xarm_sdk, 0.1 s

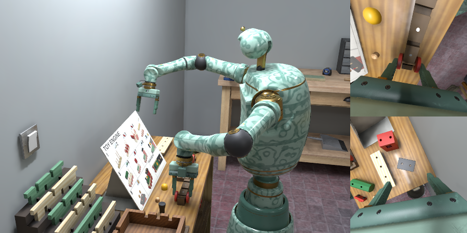R 629 -243 175, 11 32 -94, 93 -36 -1, 94. L 401 354 45, 3 20 -98, -99 15 0, 55. Base. Camera 353 1619 843, 6 -93 -35, -100 -7 1
right.set_servo_cartesian([629.0, -242.8, 175.4, -179.3, -20.0, 68.4])
right.set_gripper_position(726)
left.set_servo_cartesian([401.5, 354.5, 44.8, -179.8, 11.8, -98.4])
left.set_gripper_position(424)
base.move(0.0, 0.0, 0.0)

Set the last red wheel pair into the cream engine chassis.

left.set_servo_cartesian([402.0, 353.9, 64.3, -180.0, 11.6, -98.4])
left.set_gripper_position(348)
base.move(0.1, 0.2, 0.0)
